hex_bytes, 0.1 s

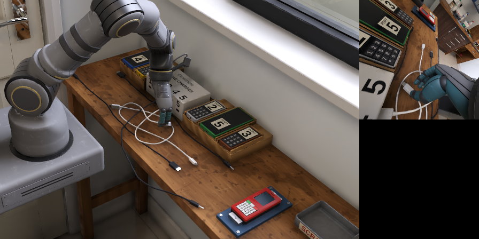R -5 854 1145, -9 96 25, 13 26 -96, 16, tips 13 26 104, 18 54 105, 4 55 105. Base. Camera 1689, 3 60 80, 100 -5 0

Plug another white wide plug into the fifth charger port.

80C80C8128647F17F9BF8800800800800800800800800800800800800
